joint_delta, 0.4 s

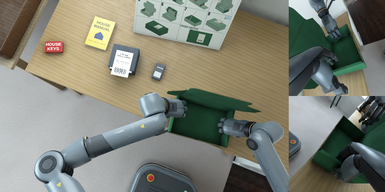R joints 35 34 -46 90 71 -70 -50, 530 -74 804, 1 -12 -99, -5 99 -12, 3, tips 16 37 122, 24 56 123, 6 58 123, -14 60 119. L joints 25 64 -39 118 72 -60 -20, 501 192 891, -2 13 -99, -41 90 12, 75, tips 16 -1 124, 28 -93 125, 6 -92 125, -17 -93 121. Torso joints 689. Base. Camera 378 253 1888, 15 6 -99, 37 -93 0

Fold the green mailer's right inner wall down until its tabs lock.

R527464495435489516514497t506532483i498485493m500491497r500498499 L444492527509393573661501t500500500i500500500m500500500r500500500 B500500500
